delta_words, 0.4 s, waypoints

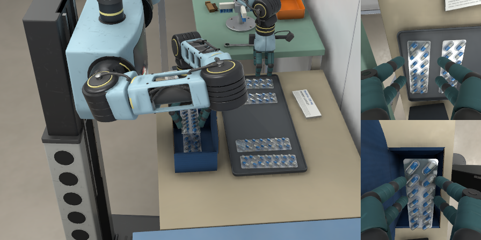R -7 1036 1274, 1 98 -21, -100 0 -5, 43, tips 19 -30 131, 19 30 131, -19 29 131, -19 -30 131. L 232 1088 1602, 0 100 -1, -1 -1 -100, 50, tips 19 33 131, 19 -33 131, -19 -33 131, -19 33 131. Base. Camera 1961, -2 63 78, 100 3 0

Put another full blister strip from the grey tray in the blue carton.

R right 4 down 50 near 1 tipaway 0 close 15t500504500i500493499m500493499r500506499 L down 46 tipaway 0 open 2t500501500i500499500m500499500r500501500 B500500500
